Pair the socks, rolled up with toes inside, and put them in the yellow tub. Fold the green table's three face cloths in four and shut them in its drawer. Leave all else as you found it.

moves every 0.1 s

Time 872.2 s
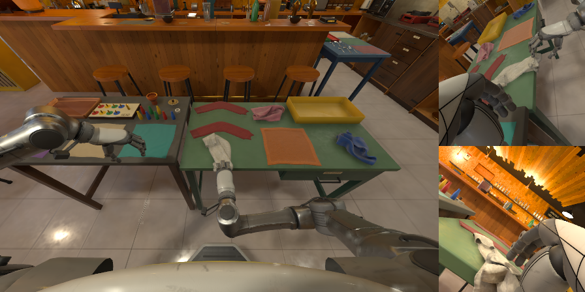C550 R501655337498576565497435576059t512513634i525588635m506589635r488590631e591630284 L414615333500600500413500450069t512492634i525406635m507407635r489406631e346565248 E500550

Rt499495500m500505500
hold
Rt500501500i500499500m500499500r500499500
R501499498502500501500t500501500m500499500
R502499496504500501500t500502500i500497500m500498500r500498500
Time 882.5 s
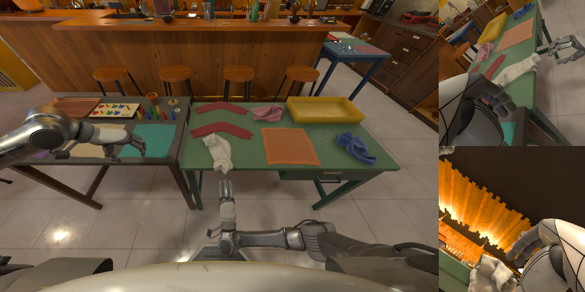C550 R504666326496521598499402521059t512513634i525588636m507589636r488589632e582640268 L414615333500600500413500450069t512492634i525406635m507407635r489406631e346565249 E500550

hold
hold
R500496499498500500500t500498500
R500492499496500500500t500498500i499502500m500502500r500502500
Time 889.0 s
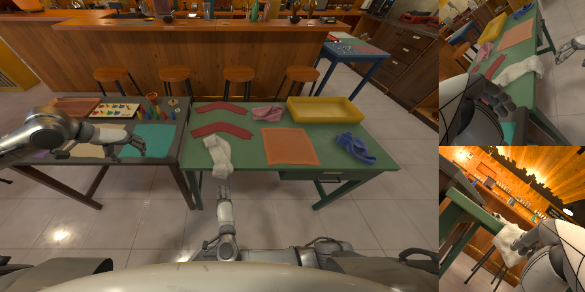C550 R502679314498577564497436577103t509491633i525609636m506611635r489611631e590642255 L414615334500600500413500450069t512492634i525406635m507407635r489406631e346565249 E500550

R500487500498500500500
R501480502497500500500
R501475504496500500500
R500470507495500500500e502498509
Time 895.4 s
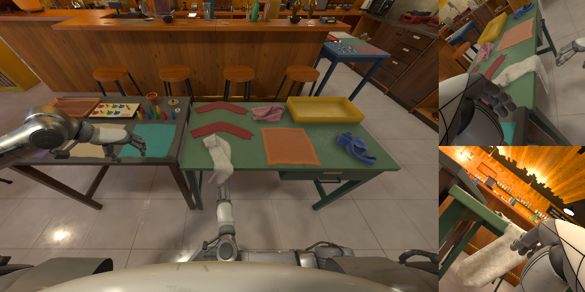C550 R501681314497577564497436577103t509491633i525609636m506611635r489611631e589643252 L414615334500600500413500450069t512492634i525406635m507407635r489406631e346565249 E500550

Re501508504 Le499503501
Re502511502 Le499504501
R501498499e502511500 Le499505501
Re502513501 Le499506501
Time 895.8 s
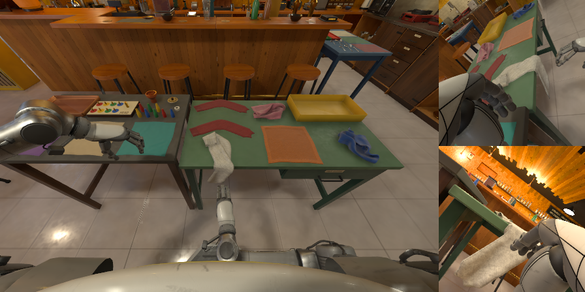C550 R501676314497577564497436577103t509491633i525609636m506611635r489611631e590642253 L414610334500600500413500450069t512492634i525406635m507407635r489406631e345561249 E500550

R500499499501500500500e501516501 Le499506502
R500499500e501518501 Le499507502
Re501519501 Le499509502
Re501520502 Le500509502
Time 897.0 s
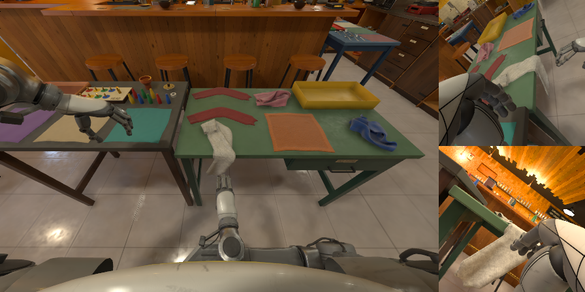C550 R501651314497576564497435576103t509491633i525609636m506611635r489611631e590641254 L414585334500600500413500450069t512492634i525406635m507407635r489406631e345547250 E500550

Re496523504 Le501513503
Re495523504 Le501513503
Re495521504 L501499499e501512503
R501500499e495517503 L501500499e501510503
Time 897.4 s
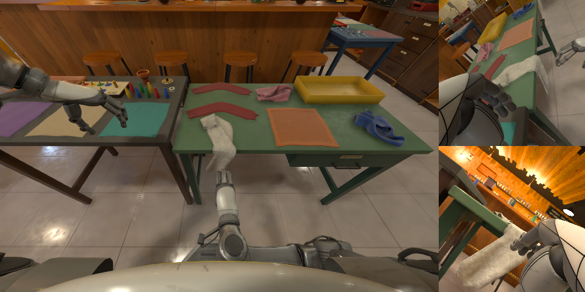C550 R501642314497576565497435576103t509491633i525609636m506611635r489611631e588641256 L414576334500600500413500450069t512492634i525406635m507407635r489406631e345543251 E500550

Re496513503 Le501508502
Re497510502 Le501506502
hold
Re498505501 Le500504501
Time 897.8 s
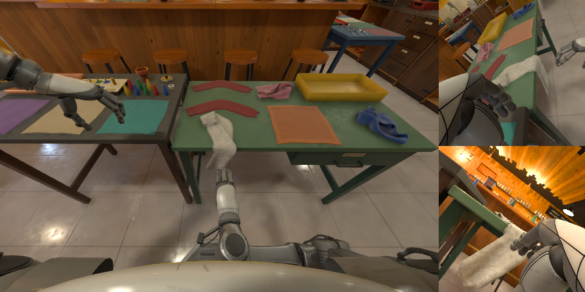C550 R501639314497576565497435576103t509491633i525609636m506611635r489611631e587642257 L414573334500600500413500450069t512492634i525406635m507407635r489406631e346542252 E500550

hold
hold
hold
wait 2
R501502499
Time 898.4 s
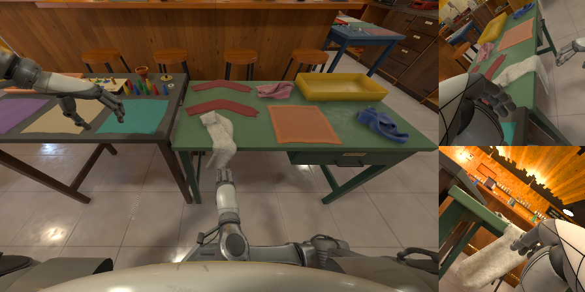C550 R501638314497576565497435576103t509491633i525609636m506611635r489611631e587642257 L414572334500600500413500450069t512492634i525406635m507407635r489406631e346542252 E500550

R501505499e500504501 L501499499e500503501
R501507499e499508501 Le501506502
R500510500e499512501 Le501508502
R500512500e499513500 L501498499e501509503
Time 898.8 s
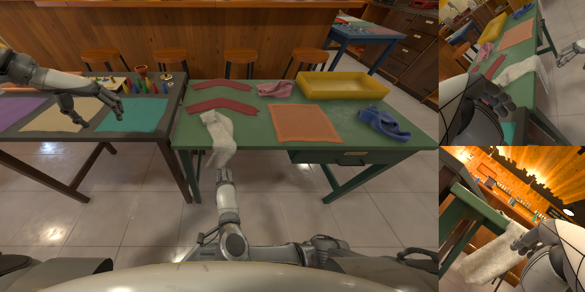C550 R501638314497576565497435576103t509491633i525609636m506611635r489611631e587642257 L414569334500600500413500450069t512492634i525406635m507407635r489406631e346540252 E500550

R501515499e500516500 Le501510503
R501517499e500518501 Le501512504
R501519499e499520501 Le502514505
R501520499e499521501 Le502515506
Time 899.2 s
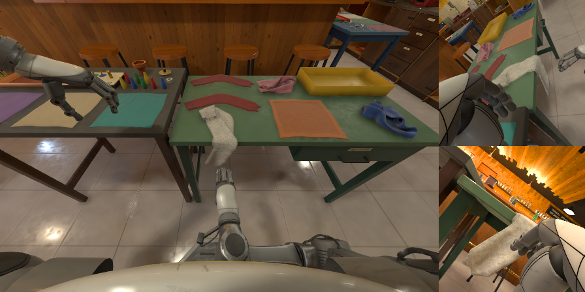C550 R501638314497576565497435576103t509491633i525609636m506611635r489611631e587642257 L414562334500600500413500450069t512492634i525406635m507407635r489406631e346538254 E500550

R501521499e499522500 Le502516506
R500522500e500522500 Le502517507
R500522500e500522500 Le502518508
R501521499e500522500 Le502518508
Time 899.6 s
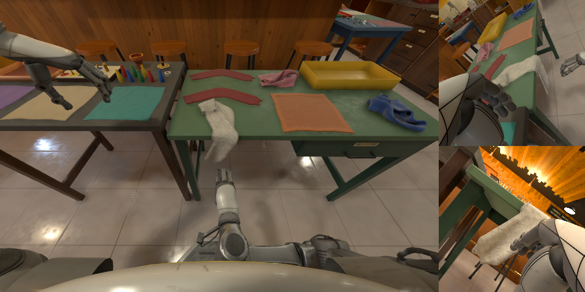C550 R501639314497576565497435576103t509491633i525609636m506611635r489611631e587642257 L414553334500600500413500450069t512492634i525406635m507407635r489406631e347535256 E500550

R501520499e499522501 Le502519509
R501519499e499521501 Le502518510
R500517499e499519501 Le502517509
R500515499e500516500 Le502514508
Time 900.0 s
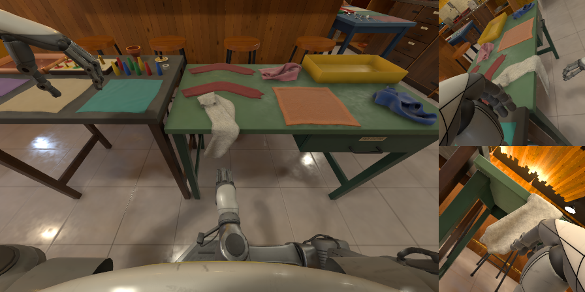C550 R501638314497576565497435576103t509491633i525609636m506611635r489611631e587642257 L414544334500600500413500450069t512492634i525406635m507407635r489406631e348534260 E500550

R501512500e500513500 L501500499e502512507
R501510500e500510500 Le501510506
R501507499e500507500
R500504499e500504500
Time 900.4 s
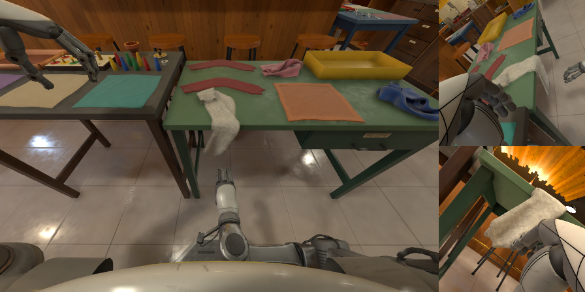C550 R501638314497576565497435576103t509491633i525609636m506611635r489611631e587642257 L414540334500600500413500450069t512492634i525406635m507407635r489406631e349533262 E500550

Re500502501
hold
hold
hold
R500499500502500501500
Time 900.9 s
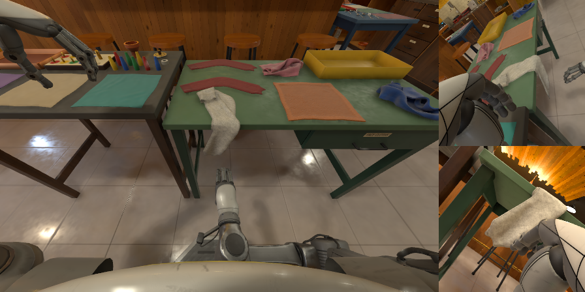C550 R501638314497576565497435576103t509491633i525609636m506611635r489611631e587642257 L414540334500600500413500450069t512492634i525406635m507407635r489406631e349533262 E500550

R499499500504500501500
R498499501507501502500
R497498502510502502500r500501500
R496498503513502503500
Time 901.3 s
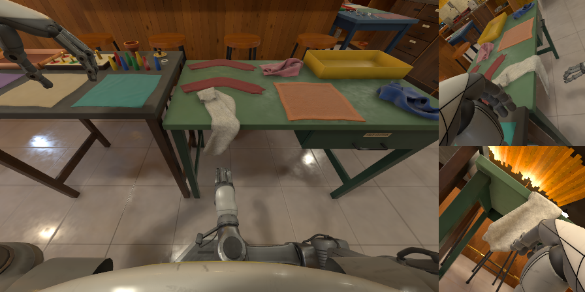C550 R500637315497570572499428570103t509491633i525609636m506611635r489612631e587642257 L414540334500600500413500450069t512492634i525406635m507407635r489406631e349533262 E500550

R495498504515501503500
R494498505515501504500e497498511
R494498506515502504500t500499500i500503499m500501500e495498512
R495498506515502504500e493499511
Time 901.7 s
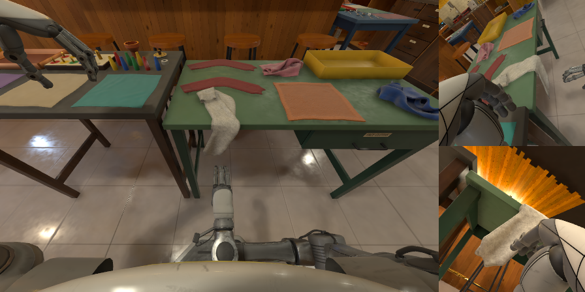C550 R497636317496553585505415553103t509491633i525610636m506611636r489612631e585642261 L414540334500600500413500450069t512492634i525406635m507407635r489406631e349533262 E500550

R495498506515502503500e493499511
R495498506515502503500
R495498507515502503500m500501500r500501500
R495498508515502503500
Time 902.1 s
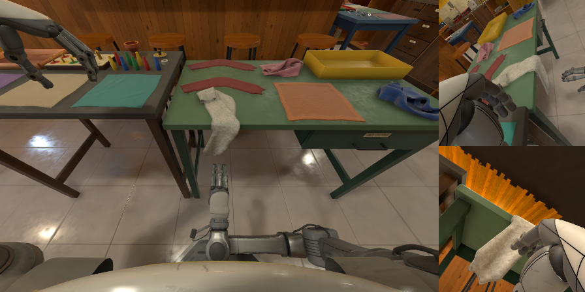C550 R495634321496533594510406533104t509491633i525611635m506612636r489613631e582642265 L414540334500600500413500450069t512492634i525406635m507407635r489406631e349533262 E500550

R495499508515502503500t500499500
R495498508515502504500
R495498508515502504500
R495498509515503503500e483501507
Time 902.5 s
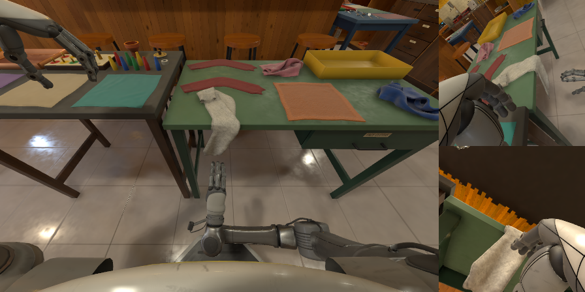C550 R493633324498511599516402511104t509490633i525611635m506613636r489613631e576641270 L414540334500600500413500450069t512492634i525406635m507407635r489406631e349533262 E500550

R495498510515503503500e481503502
R495498510515503504500e480502503
R495499510514503504500e479501503
R495498511514503503500e477501502
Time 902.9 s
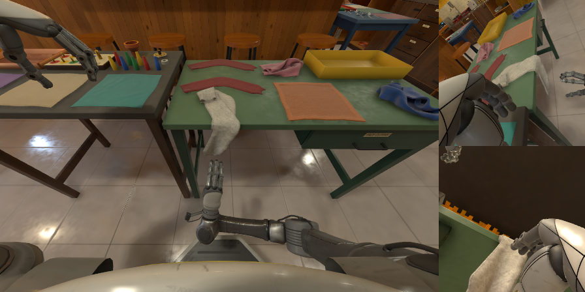C550 R491632329503489599521403489104t509490633i525611635m506613636r489613631e568642271 L414540334500600500413500450069t512492634i525406635m507407635r489406631e349533262 E500550

R496498512514503503500e476501500
R497499511513502503500e477500500
R497499509511502503500e479499503
R498499507508502502500e483499504
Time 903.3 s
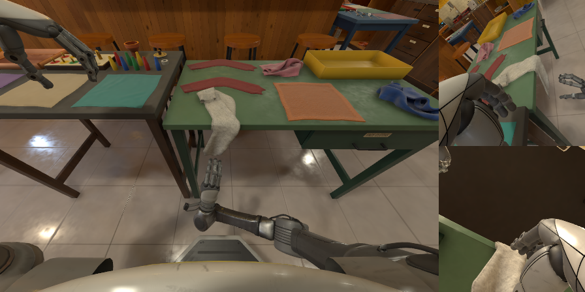C550 R489631333507470595524408470104t509490633i525611635m506613636r489613631e558642271 L414540334500600500413500450069t512492634i525406635m507407635r489406631e349533262 E500550

R498498505506501501500e487499503
hold
hold
hold
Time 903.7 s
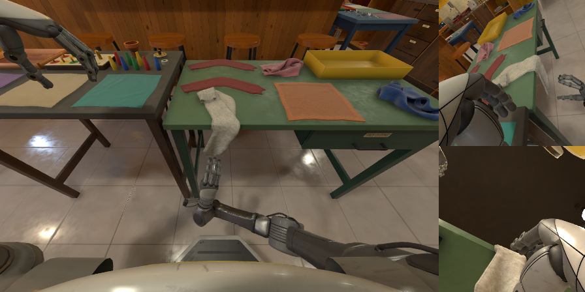C551 R489630334508465593524410464104t509490633i525611635m506613636r489613631e555642272 L414540334500600500413500450069t512492634i525406635m507407635r489406631e349533262 E500550

R501500502
R501500505500501501500
R501499509
R500498511
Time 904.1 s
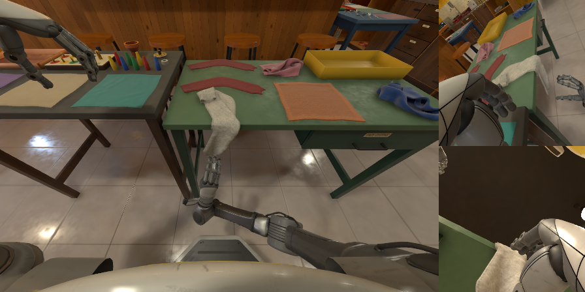C551 R489630336509465593524410464104t509490633i525611635m506613636r489613631e554641273 L414540334500600500413500450069t512492634i525406635m507407635r489406631e349533262 E500550

R500498514
R500499516
R500499517
R500498516
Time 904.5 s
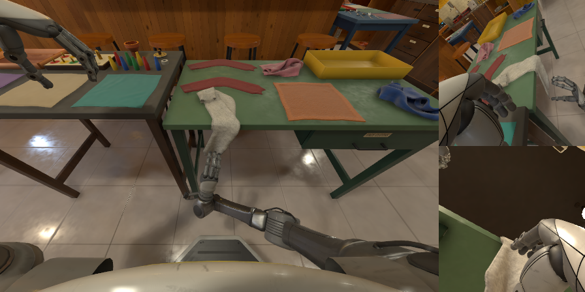C551 R489630343509465593524410464104t509490633i525611635m506613636r489613631e552640277 L414540334500600500413500450069t512492634i525406635m507407635r489406631e349533262 E500550

R501498515
R501499512
R500499509
R500499507
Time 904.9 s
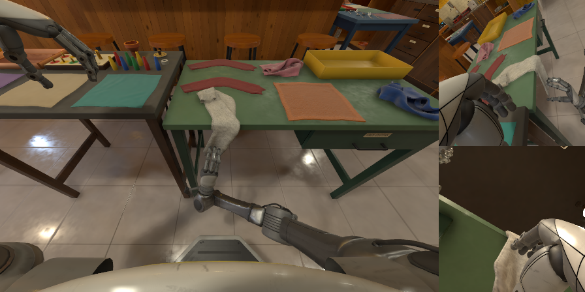C551 R488630348509465593524410464104t509490633i525611635m506613636r489613631e550638279 L414540334500600500413500450069t512492634i525406635m507407635r489406631e349533262 E500550

hold
hold
hold
Rt500501500i501500500r500497500
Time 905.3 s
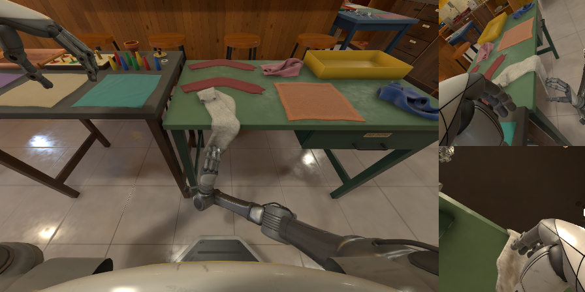C551 R488630349509466593525410464104t509490633i525611635m506613636r489613631e550638280 L414540334500600500413500450069t512492634i525406635m507407635r489406631e349533262 E500550

R501499499t500506501i500499500m500498500
Rt500501501i500501500r500499500
Rt500502501i500502500m500499500r500499500
Rt500507502i500499500m500498500
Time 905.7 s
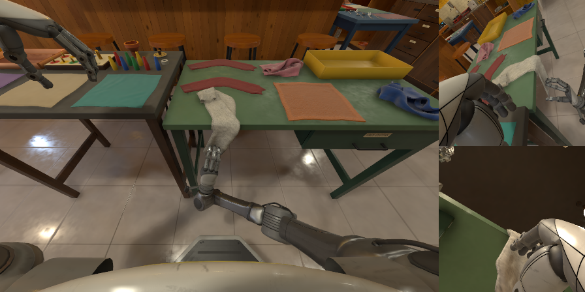C551 R488630349509466593524410464101t509493634i525610636m506611635r489611631e550638280 L414540334500600500413500450069t512492634i525406635m507407635r489406631e349533262 E500550

Rt500515503i500493502m500496501
Rt500497499i500501500m500499500
Rt499493498
Rt499494498i500502499m500499500r500497500
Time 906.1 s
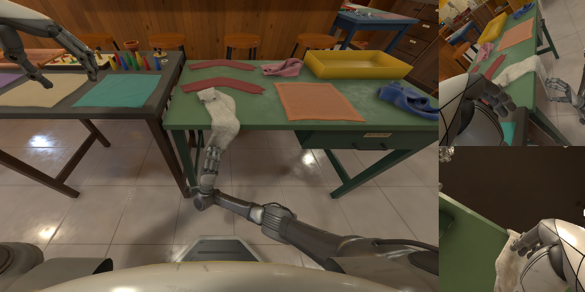C551 R488630349509466593524410464099t509494634i525609636m506610636r489610631e550638280 L414540334500600500413500450069t512492634i525406635m507407635r489406631e349533262 E500550

R501499499
Rt500501500m500501500r500498500
Rt500504500m500499499
Rt500500499m500500499
Rt500502500i500499500
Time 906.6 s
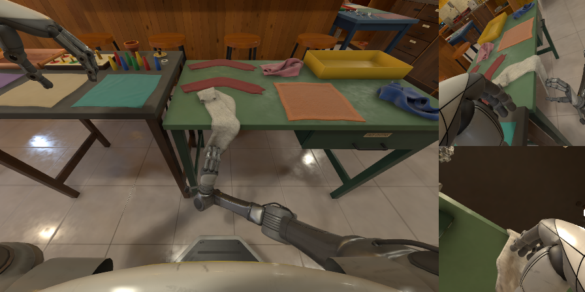C551 R489630349509466593524410464094t510497634i525608636m506608635r489607631e550638280 L414540334500600500413500450069t512492634i525406635m507407635r489406631e349533262 E500550

Rt500508501i500494500m500498500r500497500
R501498499t500501500i500499499m500496500
Rt500501500i500502500m500498500
Rt499496499i500501499m500498500
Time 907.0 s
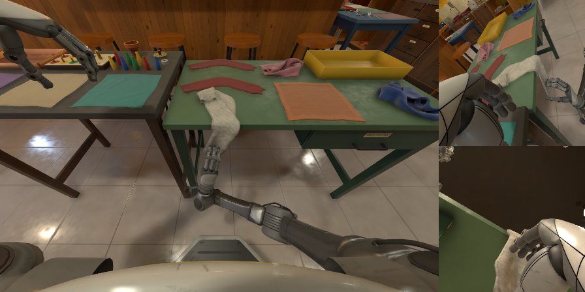C551 R489629349509466593525410464090t510500634i525606636m506605635r489605631e551638280 L414540334500600500413500450069t512492634i525406635m507407635r489406631e349533262 E500550

Rt500498500i500498500
R501499499t500501500i500497500m500496501r500497500
Rt500501500m500499500
Rt500506500i500497500m500499500
R501499499t500500499i500499500m500499500
Rt500501500
Rt500499500i500499500
Rt500502500i500499500m500499500r500498500
Rt500501500m501500500r500497500
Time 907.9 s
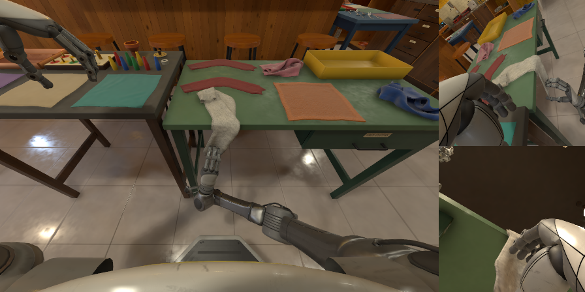C551 R489629349509466593525410464083t511502634i525601636m506601635r489600631e551638280 L414540334500600500413500450069t512492634i525406635m507407635r489406631e349533262 E500550

R501499499t500505500i500498500m500498500
Rt500501500i500499500m500499500
Rt500502500
Rt500499500i500498500m500498500
Rt500501500i500499500r500498500
R501499499t500502500i500496500m500496500r500497500
Rt500504500i500499500m500499500
Rt500510500i500496500m500498500
Rt500502500i500498500m500498500r500498500
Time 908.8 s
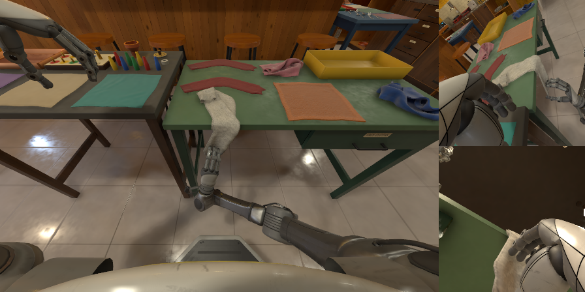C551 R489629349509466593525410464072t512509634i525597636m506597635r489596631e551638280 L414540334500600500413500450069t512492634i525406635m507407635r489406631e349533262 E500550

R501498499i500501500m500499500r500497500
R501498498t500504500i500497500m500497500r500494500
Rt501513499i500493500m500496499
Rt501519498i500489500m500494499
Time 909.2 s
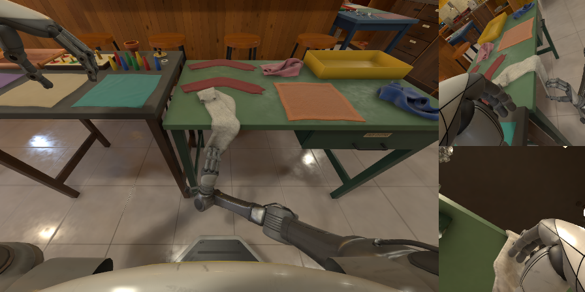C551 R489629349509466593525410464062t513515634i525593636m506594635r489591631e551638279 L414540334500600500413500450069t512492634i525406635m507407635r489406631e349533262 E500550

R501499499t501516498i500490499m500493499r500496500
Rt500513498i500490499m500492500r500494500
Rt500507499i500492499m500492500r500492500
R501498498t499502500i500496500m500494500r500492500
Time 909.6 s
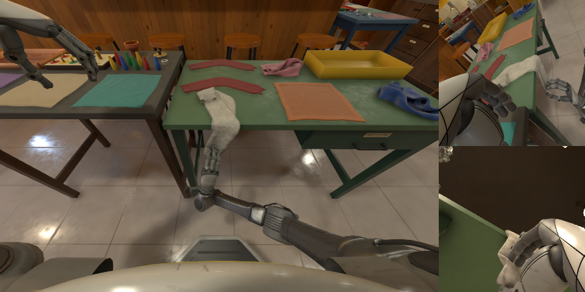C551 R489629348509466593524410464033t516532632i525580635m506584635r489584631e552638279 L414540334500600500413500450069t512492634i525406635m507407635r489406631e349533262 E500550

Rt499499501i500498500m500495500r500493500
Rt499497501r499494500
R501499499t499497501
Rt499499500m500499500r500497500
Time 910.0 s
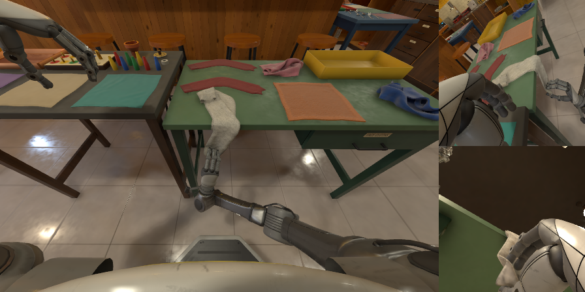C551 R489629348509466593524410464032t515530633i525578635m506579635r488576631e552638279 L414540334500600500413500450069t512492634i525406635m507407635r489406631e349533262 E500550

R502498498t499499501
Rt499501500
Rt500506499i500496500m500498500
Rt501513497i500492499m500495500r500499500
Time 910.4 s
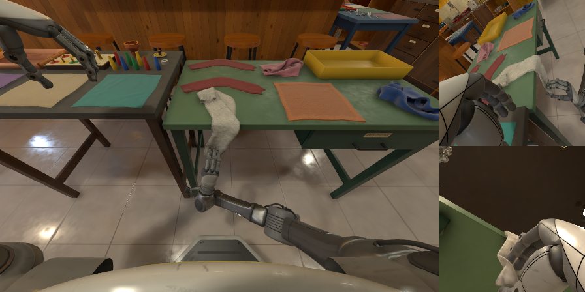C551 R490629348509466593524410464031t515531633i525577635m506578635r489575631e553639279 L414540334500600500413500450069t512492634i525406635m507407635r489406631e349533262 E500550

Rt501513497i499492499
R501499499t500509497i499494499m500495499r500497500
Rt499506498i500495499m500496499r500496500
R501499498t499504499m500496499r500496500
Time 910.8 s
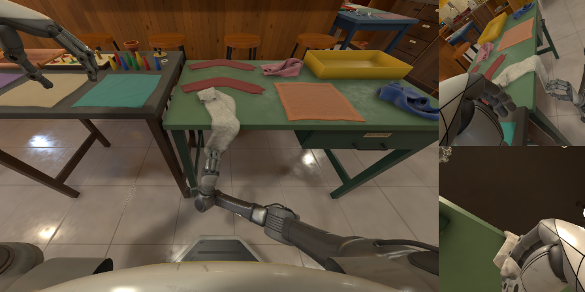C551 R490629348509466593525410464010t518544630i524568633m506572634r489572631e553639279 L414540334500600500413500450069t512492634i525406635m507407635r489406631e349533262 E500550

R501498498t499503500i500497500
Rt499502500i500498500m500498500r500498500
Rt499503500i500497500m500498500r500498500
R501499499t499502500m500497501r500497500
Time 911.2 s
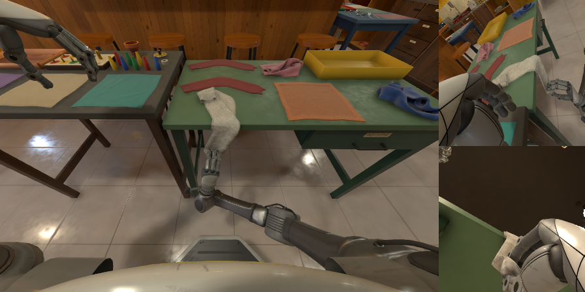C551 R490628347509466593524410464003t518547630i524564633m506569634r489568631e553639279 L414540334500600500413500450069t512492634i525406635m507407635r489406631e349533262 E500550

Rt499503499i500497499m500497500
Rt499503499i500497499m500497500r500497500
R501499498t499504499
R502498498t499503500m500498500
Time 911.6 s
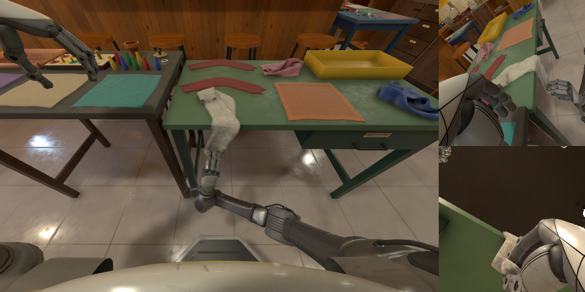C551 R490628347509466593525410464000t519548630i525564633m506565634r489565631e553639279 L414540334500600500413500450069t512492634i525406635m507407635r489406631e349533262 E500550

Rt499503499i499497500r500499500
Rt499504499i499496500m500498500r500498500
R501499498t499504498i499495499
Rt499505499m500498500r500498500
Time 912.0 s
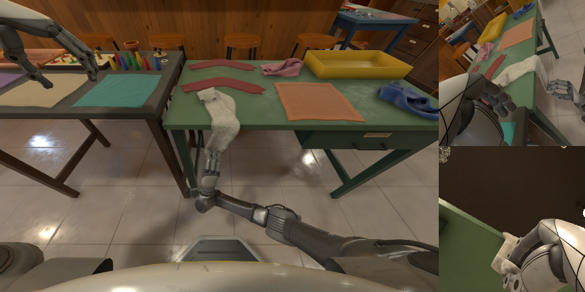C551 R490628347509466593525410464000t518548631i524563634m506564634r489563631e554639279 L414540334500600500413500450069t512492634i525406635m507407635r489406631e349533262 E500550

Rt500506498i500495498
R501499499t500506498r500499500
Rt500506498i499494499m500498500r500498500
Rt500506498
Rt500506498m500498499
Rt500508497i500493498m500498499r500499500
Rt500508497
Rt500508497
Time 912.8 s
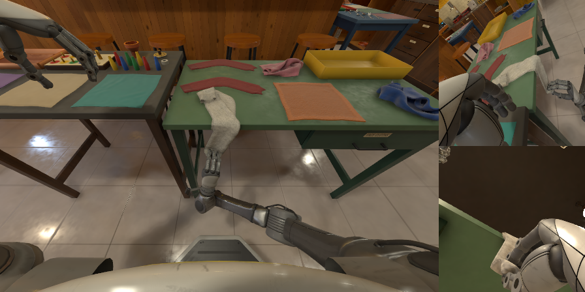C551 R490628346509466593524410464000t518548631i525562635m506562634r489560631e554639279 L414540334500600500413500450069t512492634i525406635m507407635r489406631e349533262 E500550

Rt500508497r500499500
R501498499499500499500t500508497
R503497497498500498500t500508497m500498499
R505496494496499498500t500508497
R506494492493499497500t500508497
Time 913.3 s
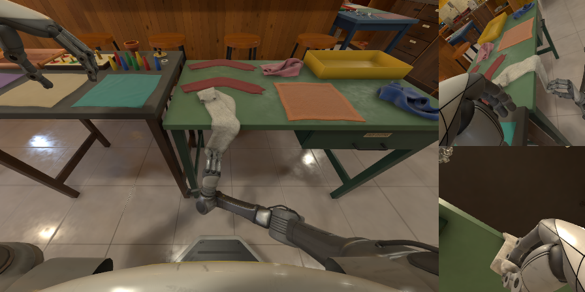C551 R491627346508469595523408467000t518549631i525563635m506561634r489559631e557640277 L414540334500600500413500450069t512492634i525406635m507407635r489406631e349533262 E500550

R508493490491499495500t500508497i498493497
R509491488490498494500t500508497
R510491486489498493500t500508497
R510489486489498493500t500508497
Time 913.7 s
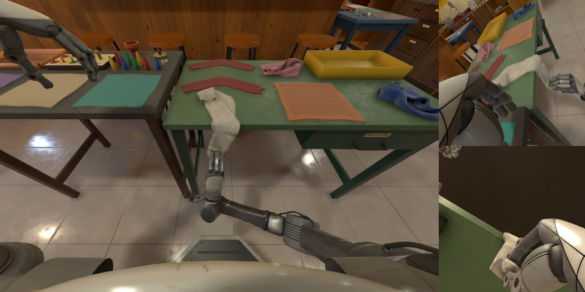C551 R494625341504483598515403482000t519549631i524563635m506561634r489559631e569641272 L414540334500600500413500450069t512492634i525406635m507407635r489406631e349533262 E500550

R510490486489498493500t500508497
R510490486489498493500t500508497
R509490487489498493500t500508497
R508491489491498494500t500508497
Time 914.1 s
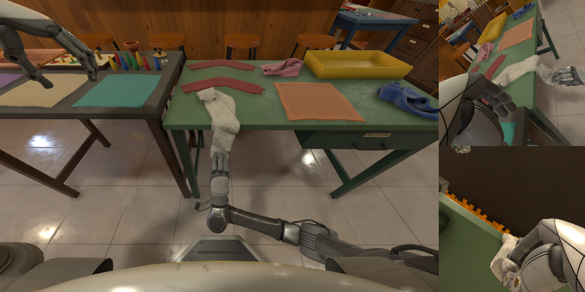C550 R498621336501500600505400500000t519549631i524563635m506561634r489559631e581642266 L414540334500600500413500450069t512492634i525406635m507407635r489406631e349533262 E500550

R507493491493499496500t500508497
R506495493495499497500t500507497
R504496495497499498500t500507497
R502498497499500499500t500507497
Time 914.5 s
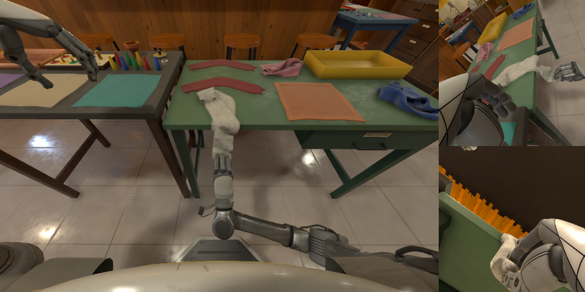C550 R500620333499508600500400508000t519549631i524563635m506561634r489559631e586641262 L414540334500600500413500450069t512492634i525406635m507407635r489406631e349533262 E500550

Rt500507497
Rt500507497
Rt500507497
Rt500507497
R501498499t500508497
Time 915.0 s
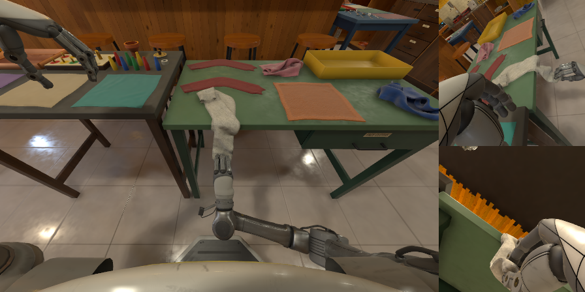C550 R500620333500509600500400509000t519549631i524563635m506561634r489559631e586641262 L414540334500600500413500450069t512492634i525406635m507407635r489406631e349533262 E500550

R501496499t500508497
R501495500t500507497e500496500 Le499497498
R500493500t500507497e500493500 Le499494496
R500492499t500507497e499491500 Le499493496
